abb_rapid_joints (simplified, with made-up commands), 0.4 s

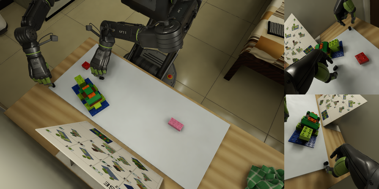R joints 80 29 -80 59 97 -56 -29, 644 -140 61, 0 0 -100, 61 79 0, 19, tips 15 23 124, 15 70 126, 6 44 74, -10 40 66, -22 39 59. L joints 103 15 -114 111 57 -77 111, 465 13 59, 0 1 -100, -99 -11 0, 19, tips 15 -23 124, 15 -71 125, 7 -43 74, -10 -40 66, -21 -39 59. Torso joints 313. Base. Camera 808 480 877, -39 -25 -89, -58 81 3
T_ROB_R: MoveAbsJ [79.8,28.9,-79.9,58.5,96.6,-55.9,-28.9], v10, fine, tool0;
T_ROB_R: g_MoveTo 18.6;
T_ROB_R: Set_thumb [15.3,23.3,124.4];
T_ROB_R: Set_index [15.4,70.1,125.8];
T_ROB_R: Set_middle [6.4,43.6,74.5];
T_ROB_R: Set_ring [-9.9,40.2,65.8];
T_ROB_R: Set_little [-21.7,38.7,59.5];
T_ROB_L: MoveAbsJ [102.6,15.2,-114.2,110.6,56.8,-76.5,110.6], v10, fine, tool0;
T_ROB_L: g_MoveTo 19.0;
T_ROB_L: Set_thumb [15.1,-23.1,124.4];
T_ROB_L: Set_index [15.2,-70.8,125.3];
T_ROB_L: Set_middle [6.5,-43.5,74.1];
T_ROB_L: Set_ring [-9.7,-40.0,65.7];
T_ROB_L: Set_little [-21.1,-39.2,59.2];
Set_torso [312.9];
Set_base [0.0,0.0,0.0];

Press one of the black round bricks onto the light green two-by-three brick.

T_ROB_R: MoveAbsJ [79.8,28.9,-79.9,58.6,96.6,-55.9,-28.8], v10, fine, tool0;
T_ROB_R: g_MoveTo 18.4;
T_ROB_R: Set_thumb [15.2,23.4,124.3];
T_ROB_R: Set_index [15.3,70.1,125.8];
T_ROB_R: Set_middle [5.5,43.7,74.2];
T_ROB_R: Set_ring [-9.9,40.2,65.9];
T_ROB_R: Set_little [-21.4,38.7,59.6];
T_ROB_L: MoveAbsJ [99.6,14.3,-115.8,109.3,53.3,-76.3,112.5], v60, fine, tool0;
T_ROB_L: g_MoveTo 10.3;
T_ROB_L: Set_thumb [15.1,-29.6,124.4];
T_ROB_L: Set_index [15.2,-63.8,125.4];
T_ROB_L: Set_middle [6.4,-43.7,73.8];
T_ROB_L: Set_ring [-9.9,-40.4,65.3];
T_ROB_L: Set_little [-20.9,-39.1,59.3];
